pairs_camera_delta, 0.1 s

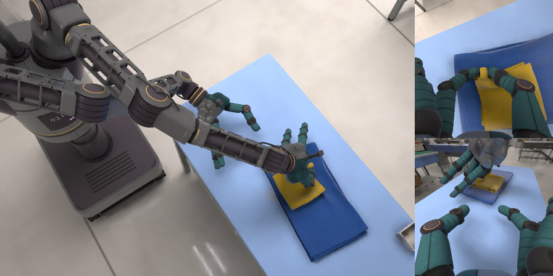R 159 -7 1647, 78 63 4, -60 75 -27, 81, tips 0 -56 232, 37 164 206, 0 53 235, -37 164 207. L 411 113 1626, 56 11 82, 22 93 -28, 22, tips 0 26 232, 37 -160 210, 0 -25 234, -37 -161 210. Camera 2396, -5 -37 -93

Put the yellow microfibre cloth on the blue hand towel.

R: position x=+0 y=+0 z=+0 rotation rx=+0.0 ry=+0.0 rz=+0.0 grip=+1 index index_x=+0 index_y=+0 index_z=+1 middle middle_x=+0 middle_y=+0 middle_z=+0 | L: position x=+0 y=-6 z=+0 rotation rx=+0.1 ry=-0.1 rz=+0.0 grip=+14 thumb thumb_x=+0 thumb_y=+11 thumb_z=+1 index index_x=+0 index_y=-5 index_z=-4 middle middle_x=+0 middle_y=-4 middle_z=+0 ring ring_x=+0 ring_y=-3 ring_z=-3
